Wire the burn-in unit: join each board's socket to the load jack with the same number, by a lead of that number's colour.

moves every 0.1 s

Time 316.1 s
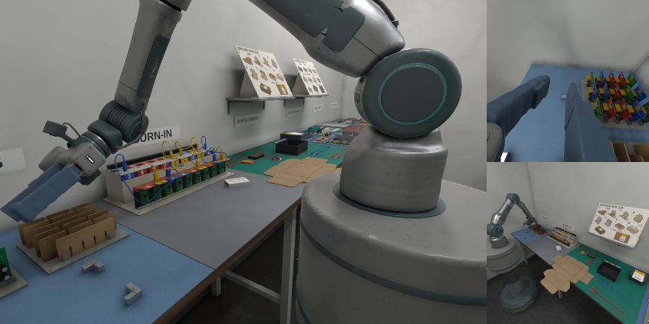C515 R406554348453550427424520562032e489443382

B469448499
B467446499
B468446500
B470449500
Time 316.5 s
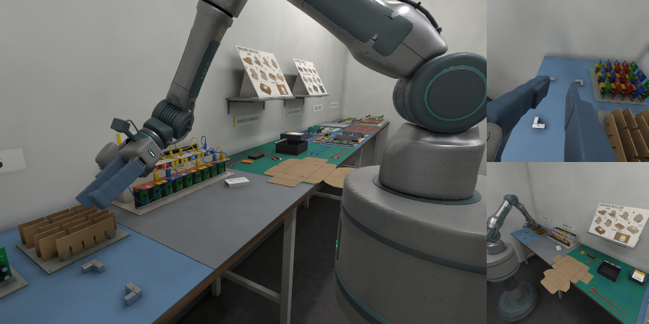C515 R430554359453550427424520562032e513443393

B473455500
B478464499
B484474499
B491486500
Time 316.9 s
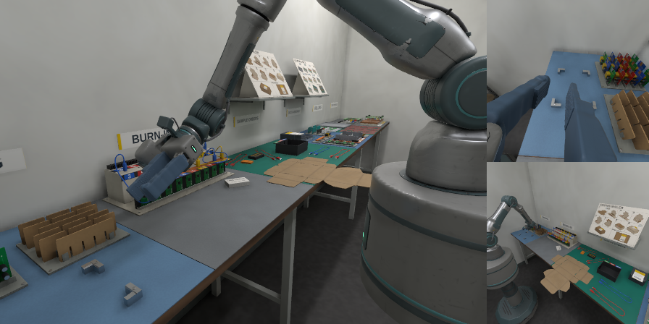C515 R447554368453549427424520562032e529444401

B497494500
B501493500
B501486500
B500478500
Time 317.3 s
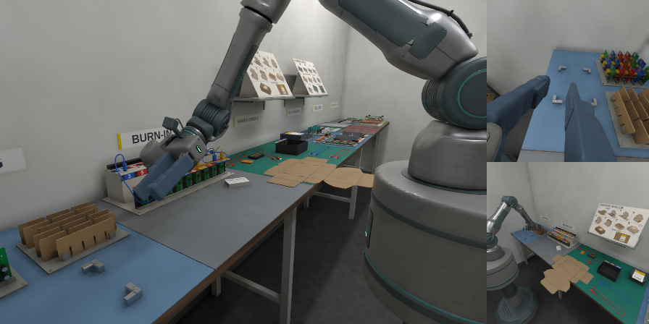C515 R449555370453550427424520562032e532444404

B500471500
B500464501
B500457501
B499450500
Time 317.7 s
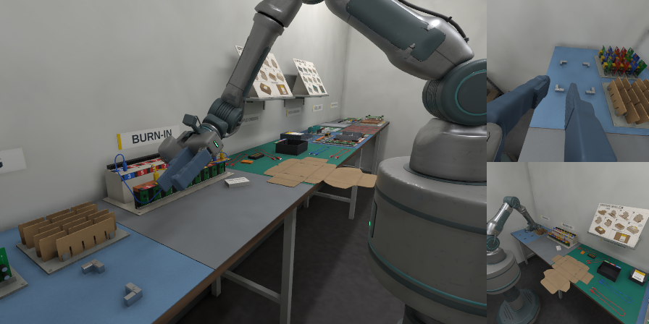C515 R458554382453550427424520562032e540443416

R502498501 B500445500
B500440500
B500436500
B499432500
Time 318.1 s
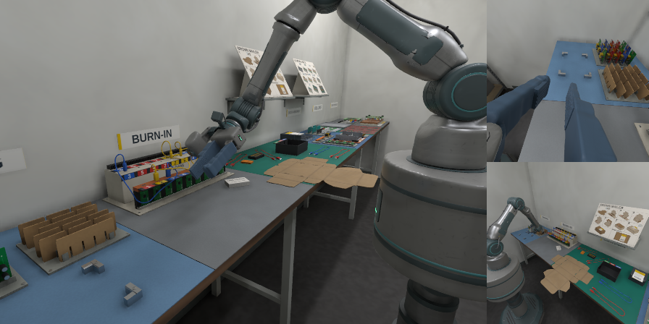C515 R472554403453550427424520562032e555443436

B500429501
B500427501
B500427500
B499426500
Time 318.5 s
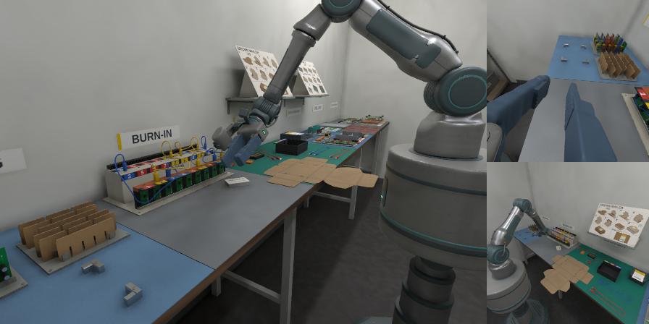C515 R489554428453550427424520562032e572443461

B499427500
B500428501
B500430501
B500433500
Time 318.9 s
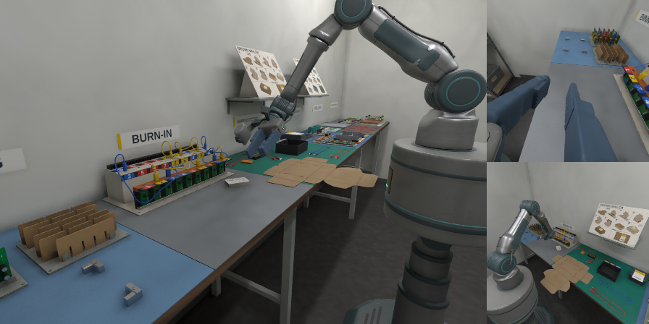C515 R506554453453550427424520562032e589443486

B500437500
B500441500
B499446500
B499452500
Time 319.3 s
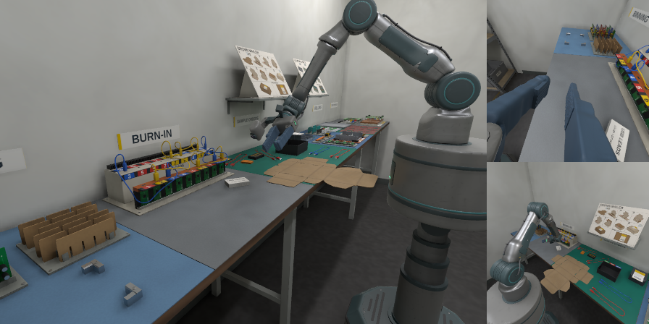C515 R521554474453549427424520562032e603443507

B500458501
B500465501
B500472500
B500480500
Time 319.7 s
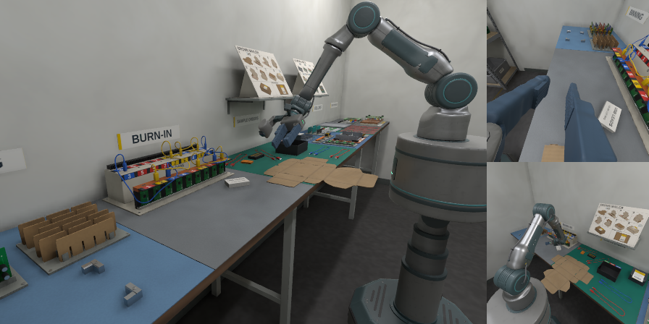C515 R530554486453549427424520562032e612443520

B500487500
B500494500
B504493500
B510485500
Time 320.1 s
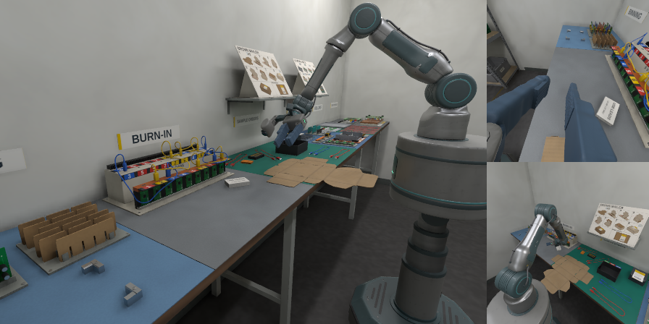C515 R531554489453550427424519562032e614443524

B517472500
B523461500
B528453500
B531448501
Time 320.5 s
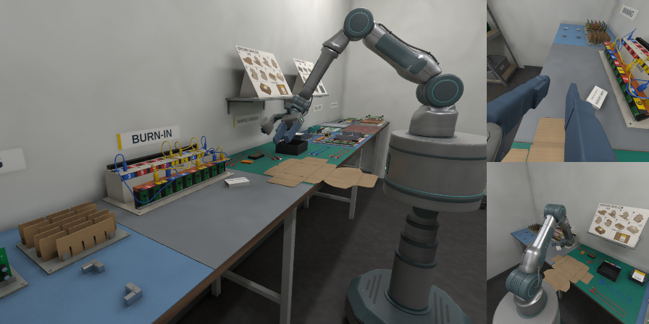C515 R532554508453550427424520562032e615443542

B532446501
B532446500
B530449500
B527455500
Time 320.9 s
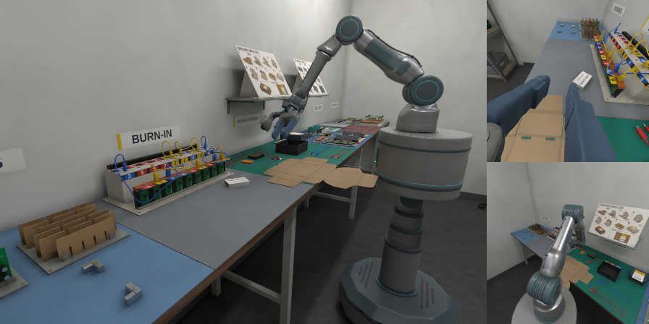C515 R534554533453549427424520562032e616443567

B522463500
B516473500
B509485500
hold
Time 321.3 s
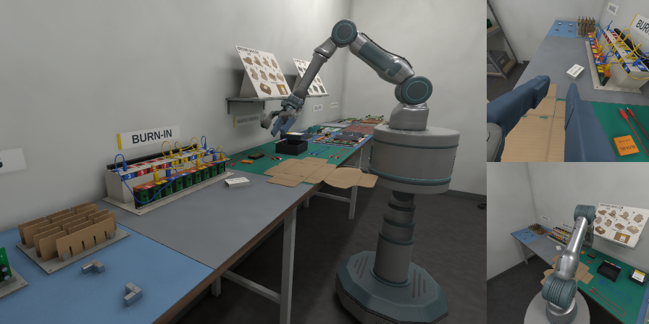C515 R535554548453549427424520562032e617443581

hold
hold
hold
hold
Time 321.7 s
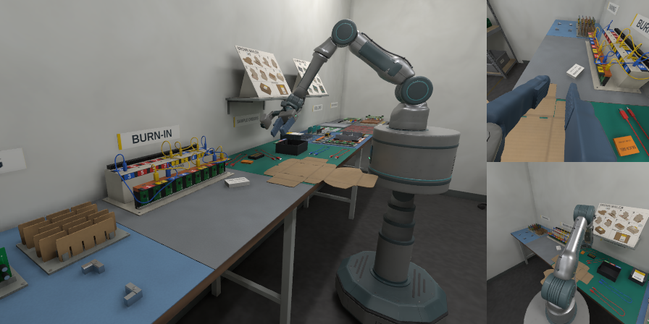C515 R534554547453550427424520562032e617443581

hold
hold
R502504500
R501511500500500499500
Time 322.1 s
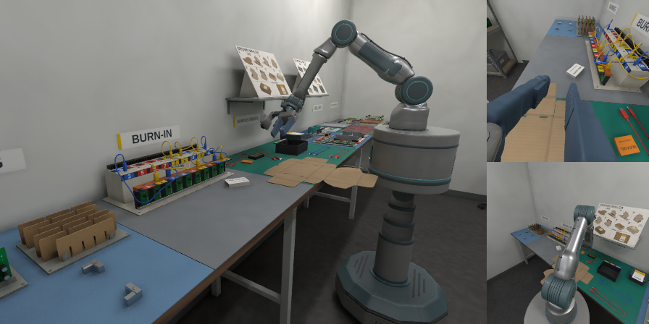C515 R535556547454550427424520562032e616444581

R496519503499501498500
R490523506
R481525514500502501500
R470521521501502504500
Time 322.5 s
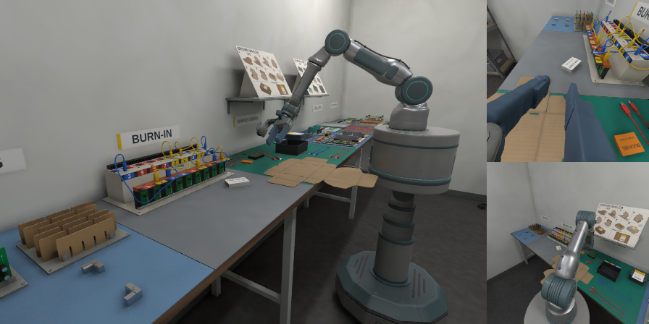C515 R528566551453550427425521563032e610453584

R458513530502503507500
R450505536503504510500
R446501539504504512500
R445500539505504513500
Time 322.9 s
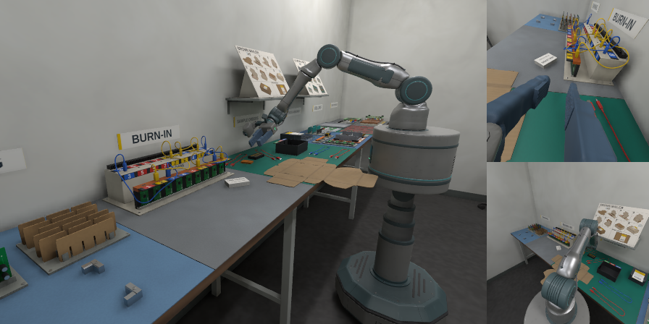C515 R506569565443545431425507566032e605467590

R449502536505504513500
R456506530504503511500
R467514521503502509500
R477522513502502506500
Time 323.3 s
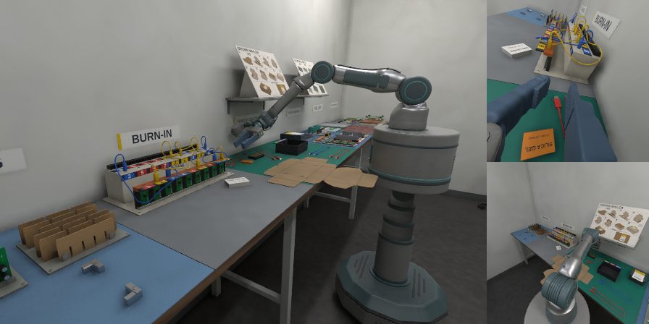C515 R489574576436540434427494568032e600485594

R487528505501502504500
R493531500
R497529498500500501500
R498524498
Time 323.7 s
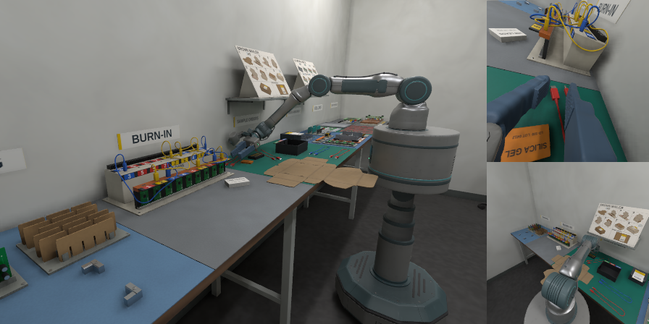C515 R485587576435539435427492568032e598500594

R500515499
R501508499
R501502500
hold
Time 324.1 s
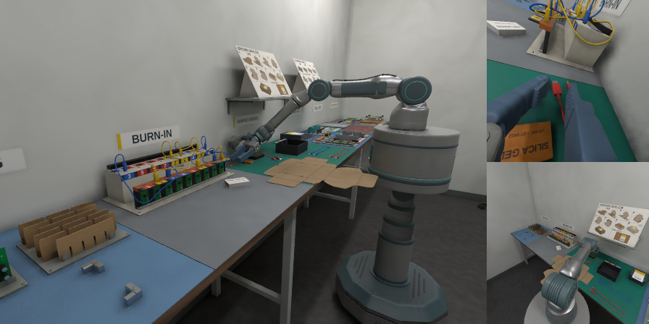C515 R485591576435539435427492568032e598506594

hold
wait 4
R502497500
hold
hold
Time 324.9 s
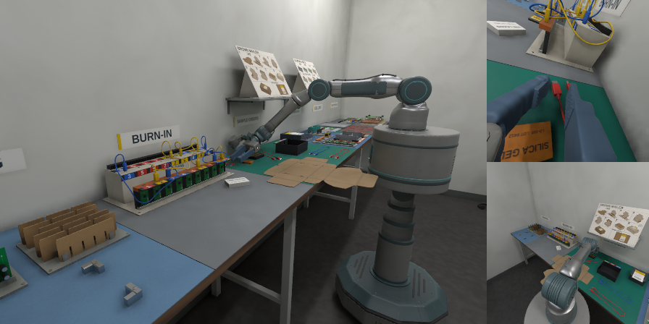C515 R485591576435539435427492568032e598505594

hold
R502499499
R502500498500497501500
R503502497501494501500
R503504499
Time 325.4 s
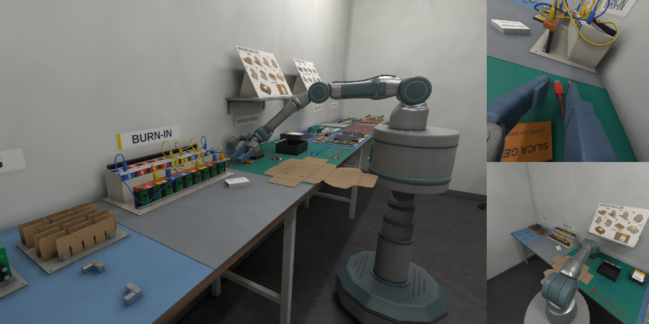C515 R485592575438539432424491564032e598508594

R503504499500498500500
R503504500
R502503500
R501504500
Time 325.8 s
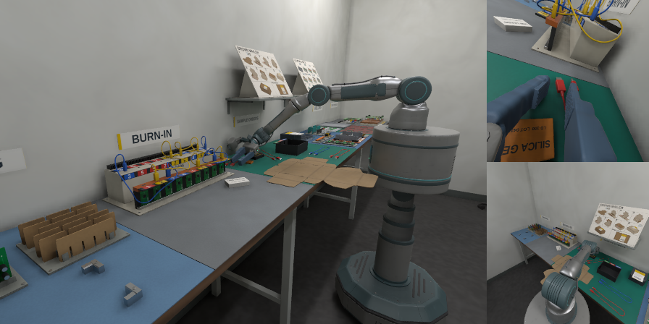C515 R486594575439539431423491563032e598512594

R502504500
R502498500
hold
R501498500501500501503
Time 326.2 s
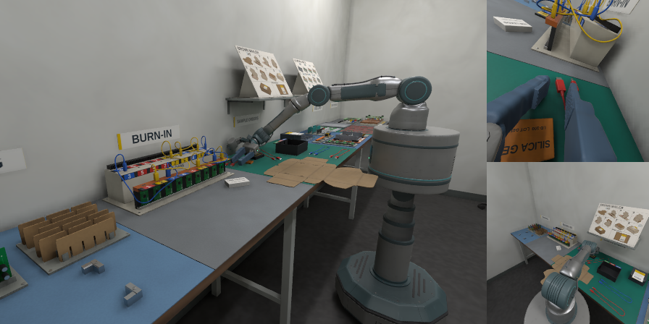C515 R486594575439539431423491564032e598512594

R502498500
hold
hold
R502499500
R502502500499500500500
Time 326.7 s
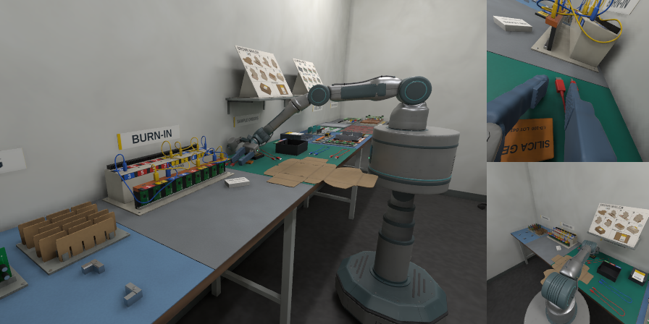C515 R486594575438539431423491564034e598512594

R502504500
R502506500
R502508499
R501499500500500500500
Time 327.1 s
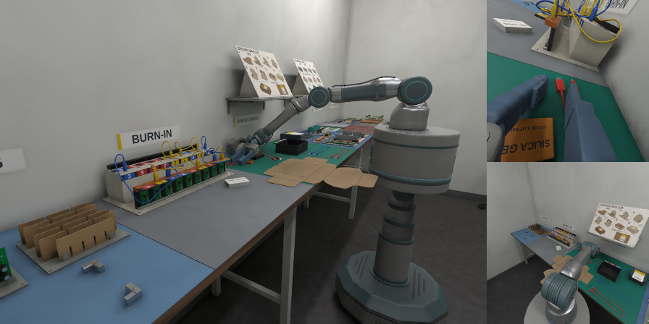C515 R486594575439538431423492564034e598514595

R502499500501500500500
hold
hold
hold
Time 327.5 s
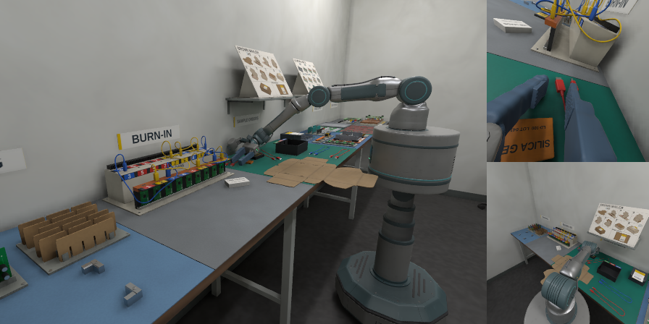C515 R486594575439538431423492564034e598513595

hold
R499499495502500501500
R495499490503499501500
R491499486
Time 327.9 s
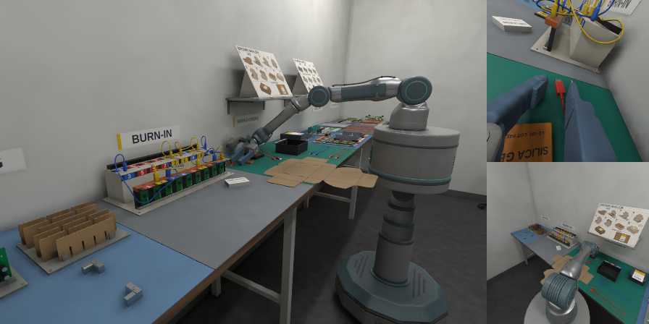C515 R484594573439540431423491563035e598513594

R491500487
R493500490
R497500494
R499500495
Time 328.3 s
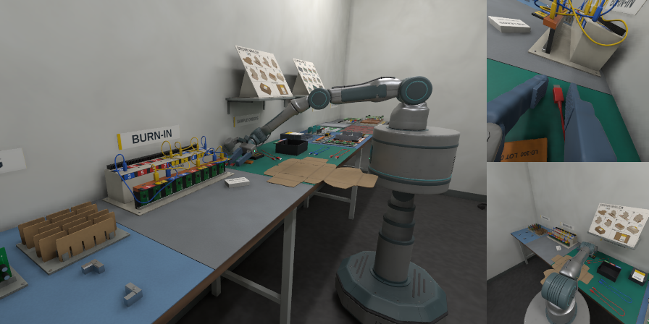C515 R482594570440540431422491562035e597516591

R501500496500501501465
hold
R501500497
hold
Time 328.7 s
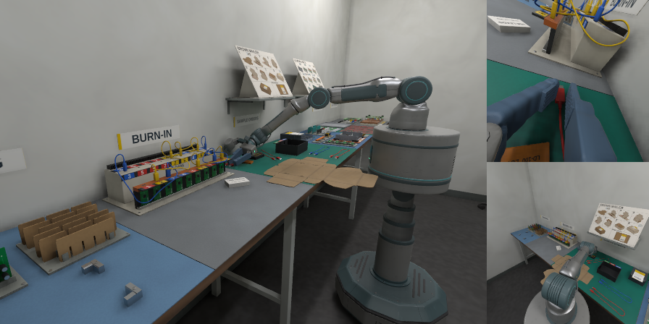C515 R482594569439540431423490563016e597515591

hold
hold
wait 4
R502495500
R503491500
